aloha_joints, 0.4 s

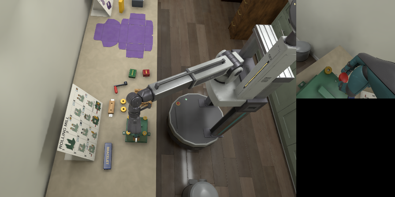R joints -27 98 241 32 -82 -66, 668 432 214, 1 -3 -100, -5 100 -3, 23, tips 15 25 122, 24 62 123, 6 64 123, -8 29 64, -17 31 56. Torso joints 704. Base. Camera 688 820 1370, -7 -47 -88, -100 3 6
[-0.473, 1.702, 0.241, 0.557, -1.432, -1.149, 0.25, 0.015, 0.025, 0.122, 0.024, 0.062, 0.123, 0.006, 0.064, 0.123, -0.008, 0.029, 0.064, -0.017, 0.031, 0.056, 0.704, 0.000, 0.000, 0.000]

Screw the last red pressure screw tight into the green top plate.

[-0.473, 1.698, 0.240, 0.557, -1.429, -1.153, 0.09, 0.016, 0.036, 0.120, 0.023, 0.057, 0.122, 0.006, 0.060, 0.122, -0.008, 0.029, 0.063, -0.016, 0.031, 0.058, 0.704, 0.000, 0.000, 0.000]
